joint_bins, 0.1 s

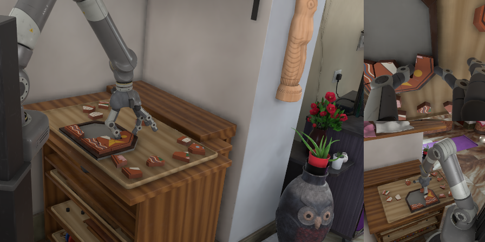R joints 21 30 -20 121 6 32 -2, 422 -304 44, 2 -9 -100, 55 -83 9, 48, tips 0 -37 176, 30 108 169, 0 34 178, -30 108 169. Torso joints 710. Base. Camera -999 -486 706, 92 -2 -38, 3 -99 10

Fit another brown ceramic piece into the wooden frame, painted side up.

128 128 128 128 128 129 128 85 128 127 128 128 128 128 128 129 128 128 128 128 128 128 128 128
